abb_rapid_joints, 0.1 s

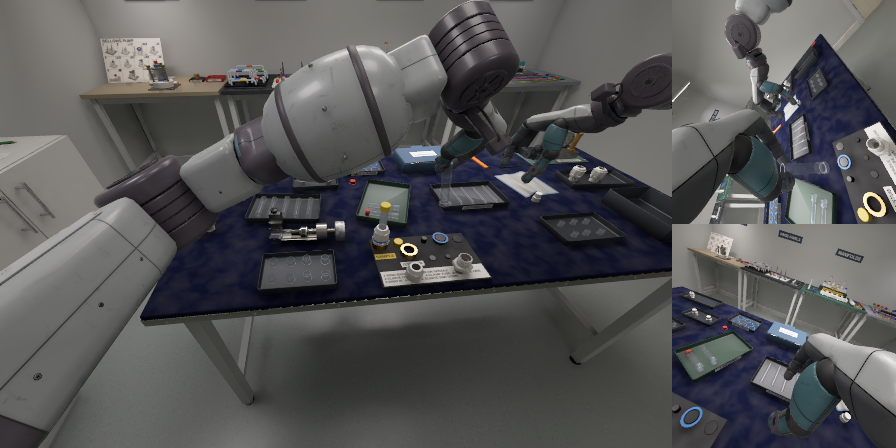R joints 137 70 -100 87 101 -53 13, 828 -465 195, -3 26 -96, 99 11 0, 38, tips 21 18 153, 21 98 154, 8 54 93. L joints 115 8 -66 101 46 -83 11, 737 -245 255, 44 15 -89, -43 90 -6, 4, tips 23 -41 153, 24 -74 155, 9 -55 78. Torso joints 306. Base. Head -1 40. Camera 256 -3 504, 76 -2 -65, -2 -100 0
T_ROB_R: MoveAbsJ [137.2,69.8,-100.0,86.9,101.2,-52.8,13.2], vmax, fine, tool0;
T_ROB_R: g_MoveTo 37.7;
T_ROB_R: Set_thumb [21.0,17.8,153.3];
T_ROB_R: Set_index [21.2,97.7,154.4];
T_ROB_R: Set_middle [8.1,54.1,92.9];
T_ROB_L: MoveAbsJ [114.6,7.5,-66.0,100.6,45.7,-83.0,10.7], vmax, fine, tool0;
T_ROB_L: g_MoveTo 3.8;
T_ROB_L: Set_thumb [22.6,-40.6,152.7];
T_ROB_L: Set_index [23.9,-74.3,154.5];
T_ROB_L: Set_middle [9.0,-55.4,78.5];
Set_torso [305.5];
Set_base [0.0,0.0,0.0];
Set_head [-1.3,40.3];

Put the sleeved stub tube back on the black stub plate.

T_ROB_R: MoveAbsJ [137.0,70.0,-99.7,86.1,101.5,-53.0,12.1], vmax, fine, tool0;
T_ROB_R: g_MoveTo 37.6;
T_ROB_R: Set_thumb [21.0,17.9,153.4];
T_ROB_R: Set_index [21.2,97.4,154.4];
T_ROB_R: Set_middle [8.1,54.2,93.1];
T_ROB_L: MoveAbsJ [114.3,3.9,-70.3,98.6,41.6,-76.1,5.6], vmax, fine, tool0;
T_ROB_L: g_MoveTo 0.0;
T_ROB_L: Set_thumb [24.4,-52.8,149.4];
T_ROB_L: Set_index [25.8,-61.5,150.0];
T_ROB_L: Set_middle [9.0,-55.4,78.4];
Set_torso [306.4];
Set_base [-0.1,0.0,0.0];
Set_head [-1.5,40.4];
